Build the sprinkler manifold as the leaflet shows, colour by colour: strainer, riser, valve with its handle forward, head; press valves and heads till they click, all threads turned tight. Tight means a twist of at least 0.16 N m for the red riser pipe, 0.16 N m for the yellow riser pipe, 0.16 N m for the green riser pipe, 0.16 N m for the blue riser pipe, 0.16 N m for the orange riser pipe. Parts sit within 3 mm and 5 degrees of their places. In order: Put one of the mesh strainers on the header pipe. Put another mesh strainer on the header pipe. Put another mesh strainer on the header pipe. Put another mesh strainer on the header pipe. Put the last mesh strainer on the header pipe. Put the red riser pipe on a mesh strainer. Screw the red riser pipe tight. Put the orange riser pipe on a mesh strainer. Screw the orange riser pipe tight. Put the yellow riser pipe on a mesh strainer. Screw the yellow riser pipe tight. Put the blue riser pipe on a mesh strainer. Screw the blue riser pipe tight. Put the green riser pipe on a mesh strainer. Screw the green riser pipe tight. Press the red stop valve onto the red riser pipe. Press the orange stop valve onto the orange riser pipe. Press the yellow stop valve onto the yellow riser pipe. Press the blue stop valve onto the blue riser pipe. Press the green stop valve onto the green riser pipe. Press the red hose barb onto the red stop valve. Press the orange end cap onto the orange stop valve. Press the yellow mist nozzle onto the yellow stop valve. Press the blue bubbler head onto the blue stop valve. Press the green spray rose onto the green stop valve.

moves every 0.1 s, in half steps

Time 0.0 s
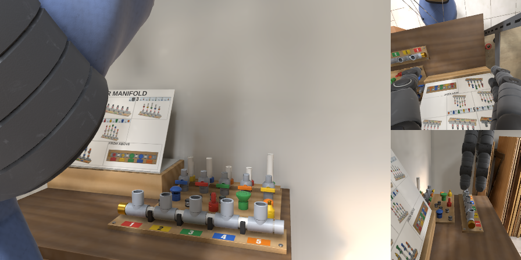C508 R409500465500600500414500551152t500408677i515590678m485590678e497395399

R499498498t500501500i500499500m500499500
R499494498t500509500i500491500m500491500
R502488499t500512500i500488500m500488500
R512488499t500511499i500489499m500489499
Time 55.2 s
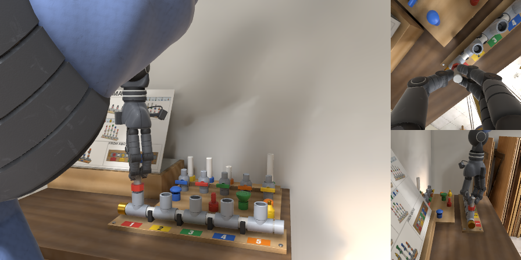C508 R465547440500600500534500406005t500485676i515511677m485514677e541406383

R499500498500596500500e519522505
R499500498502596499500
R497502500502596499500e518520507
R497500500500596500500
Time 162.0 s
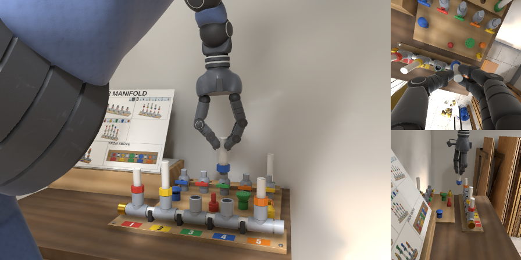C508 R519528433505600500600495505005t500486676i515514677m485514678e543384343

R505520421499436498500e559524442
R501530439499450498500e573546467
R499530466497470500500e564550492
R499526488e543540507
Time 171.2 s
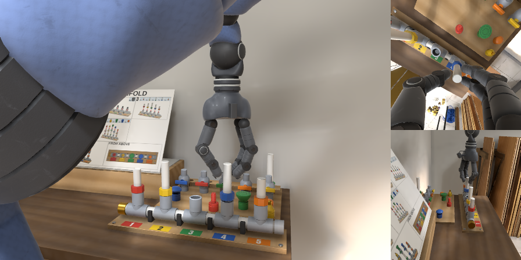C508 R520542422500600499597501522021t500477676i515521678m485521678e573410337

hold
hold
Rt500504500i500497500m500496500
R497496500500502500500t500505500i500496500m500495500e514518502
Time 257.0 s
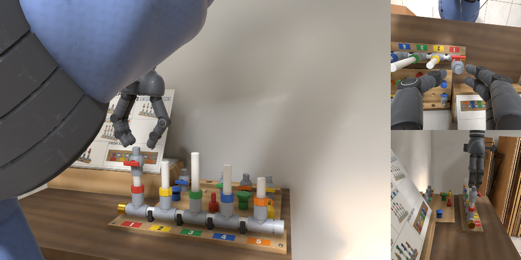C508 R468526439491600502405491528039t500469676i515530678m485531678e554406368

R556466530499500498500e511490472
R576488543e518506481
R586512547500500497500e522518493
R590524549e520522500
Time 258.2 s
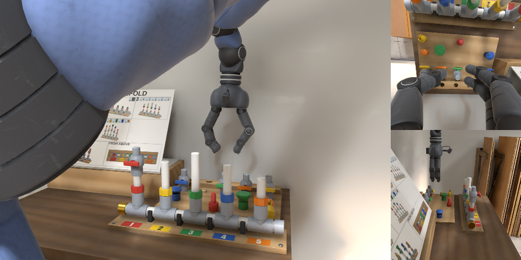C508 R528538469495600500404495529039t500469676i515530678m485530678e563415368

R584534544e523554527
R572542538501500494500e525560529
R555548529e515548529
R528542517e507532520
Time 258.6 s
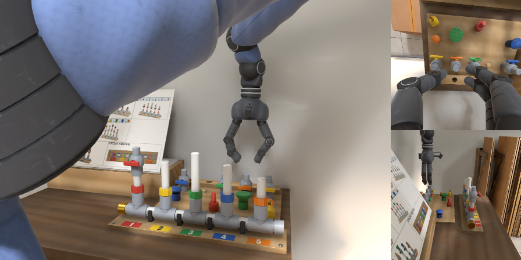C508 R543548477496600499404497529039t500469676i515530678m485530678e567426373

R505530504e506522511
R496516501
R494508499
R497504500
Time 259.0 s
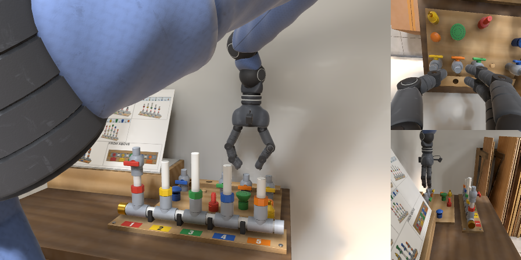C508 R543552477497600500404498529039t500469676i515530678m485530678e567428375

hold
hold
hold
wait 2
R494512499500502500500t500503500i500496500m500497500
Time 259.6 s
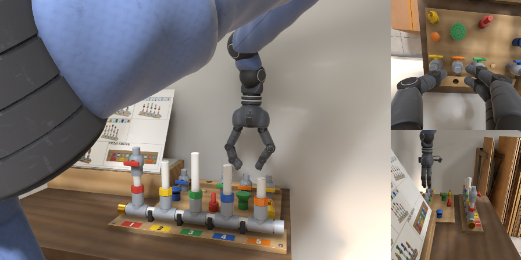C508 R543553477497600500404498529039t500469676i515530678m485530678e567429375

R493526500501502502500t500504500i500495500m500496500
R494532502i500495500m500496500
R496528501t500504500i500495500m500496500
R494522499t500504500i500495500m500496500
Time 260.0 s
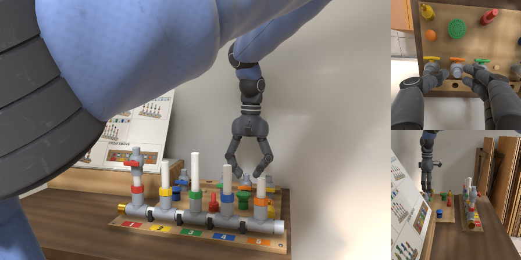C508 R542560477497600500405497530028t500474676i515524678m485526678e569433376

R496512501i500495500m500496500e510526507
R497504500t500504501i500495500m500496501e514528505
Rt500504501i500495500m500496501e511524502
Rt500504500i500495500m500495500
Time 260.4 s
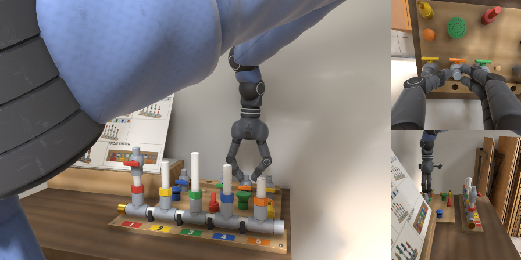C508 R542562477497600500404497529018t500478677i515518678m485521679e571437377

Rt500506500i500495500m500494500
Rt500506500i500495500m500494500
Rt500505500i500495500m500494500
Rt500500499i500498500m500499500
Rt500506497i500496498m500495498
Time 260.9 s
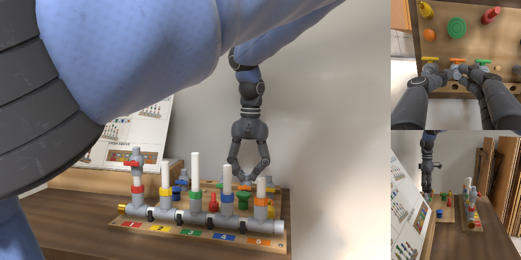C508 R542562477497600500404497529010t500482677i515514679m485516679e571437377

Rt500512495i500492496m500491496
Rt500517493i500489495m500488495
hold
Rm500487495
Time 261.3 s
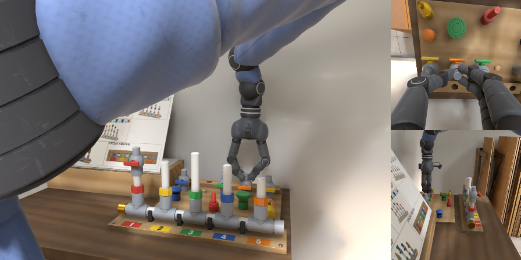C508 R542562477496600500404496529007t500485676i515513678m485516679e571437376

hold
R499492498i500489495
R499482498
R497468500
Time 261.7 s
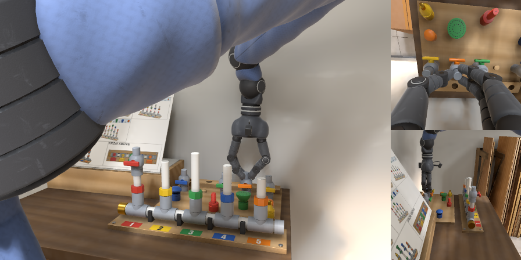C508 R542559477496600501405496529006t500485676i515513678m485516679e572437376

R496456495
R496444475
R496434452500500500500
R496432432500498503500
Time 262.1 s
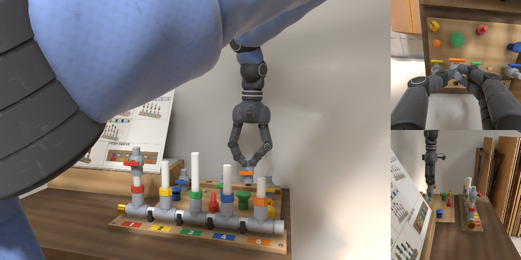C508 R542547470496600501404496529006t500485676i515512677m485516679e573431369

R498440418t500513494m500486494e527472424
R497446414500500503500e528476421
R497448414498500504500e528482418
R496450412498498504500e527486417
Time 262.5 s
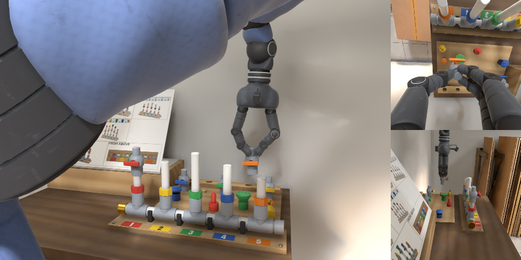C508 R542535451494600502404494529006t500485676i515512677m485516678e579425350

R496450412498498504500e525488413
R496450412498500504500e523490412
R498450411498500504500e521494411
R497452410498498504500e519498410
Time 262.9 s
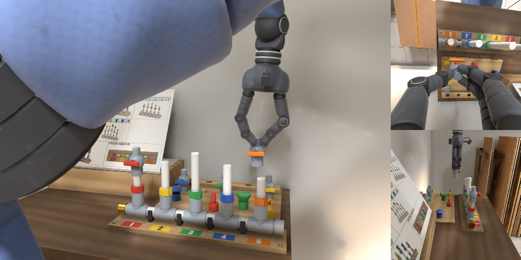C508 R542525432491600503404491528006t500485676i515512677m485516678e584422329

R497460410e519504413
R496480422498500504500i500491497e518512428
R497502440
R497516467
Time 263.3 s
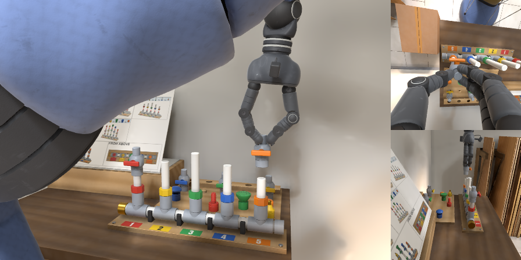C508 R541522416489599503405489528006t500485676i515512677m485516678e587424313

R497518490
R497514500
R497508500
hold
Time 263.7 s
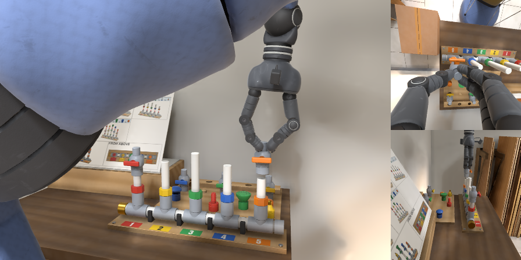C508 R541526416489599502405489528006t500485676i515512677m485516678e588426313

hold
hold
hold
hold
R497504500501498502500t500513495m500485494
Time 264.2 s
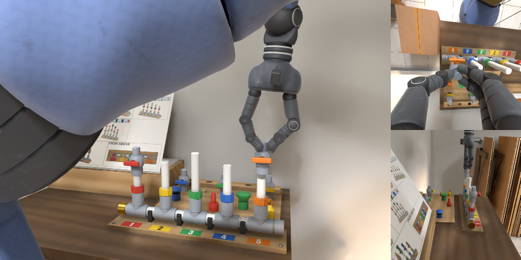C508 R541526416489599502405489528006t500485676i515512677m485516678e588426313

R497510500
R497512500
R496508501501500502500
R496508501
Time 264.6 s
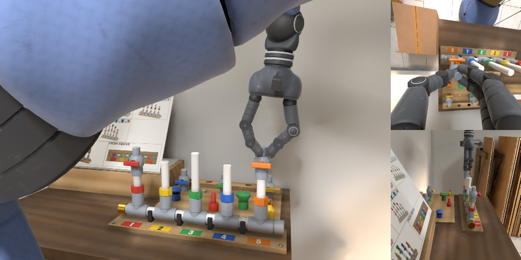C508 R541529416487599502405487527006t500485676i515511677m485515678e589428313

R496510498
hold
R497500500
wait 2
R497502500t500516493i500490496m500483492
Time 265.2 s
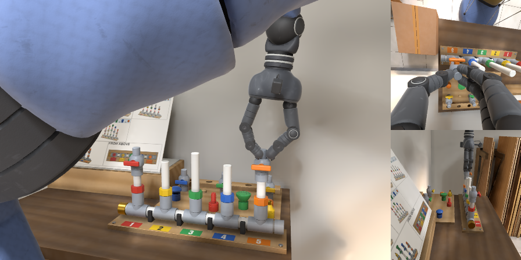C508 R541530416487599502405487527006t500485676i515511677m485515678e590429313

R497504500t500517493i500489496m500482492
R497508500
R499512498e501504502
R499512498
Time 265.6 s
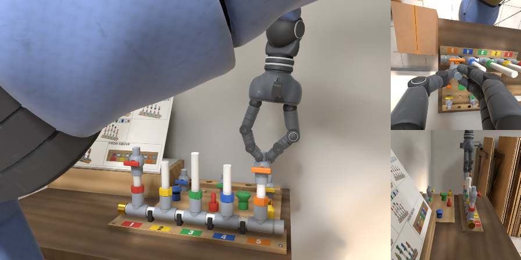C508 R541531416487599502405487527005t500485676i515511677m485515678e590429313

R497512500
R499518498
R500520500
R500520500t500518492i500487495m500485494
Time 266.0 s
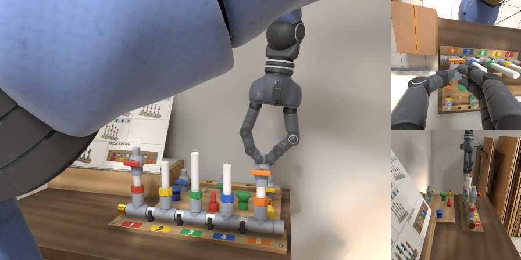C508 R541533416487599503405486527005t500485676i515511677m485515678e591430313

R498522501
R498524501
R500522500
hold
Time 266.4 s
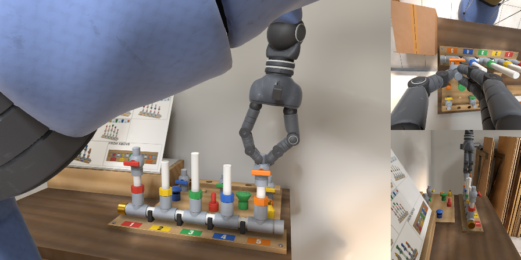C508 R541533416486599503405486527005t500486676i515512677m485516678e591431313

hold
R500514500
R498504501
R497496500
R497488500
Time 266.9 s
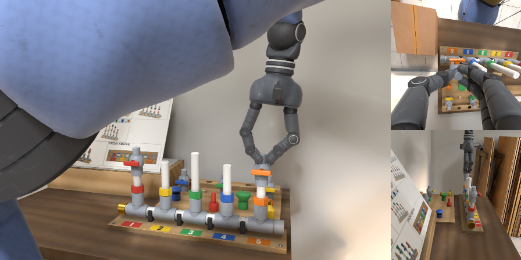C508 R541532416486599502405486527005t500486676i515512677m485516678e591431313

R497486500
hold
hold
hold
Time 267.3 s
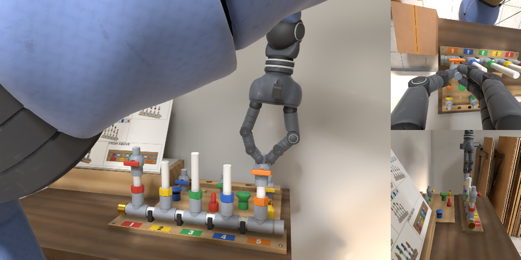C508 R541532416487599502405487527005t500486676i515511678m485516679e590430313

hold
Rt500509496i500494497m500492497
Rt500501500i500499500m500500501
Rt500499500i500502500m500502500
Rt500497500i500503500m500502500
